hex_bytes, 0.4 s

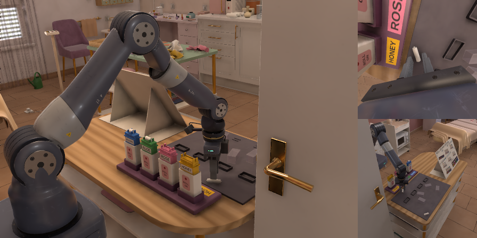R 83 602 1007, 0 100 0, 22 0 97, 26. Base. Camera 647, -2 38 93, 100 5 0

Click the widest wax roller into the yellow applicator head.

80D7F9879800800800C37800800800
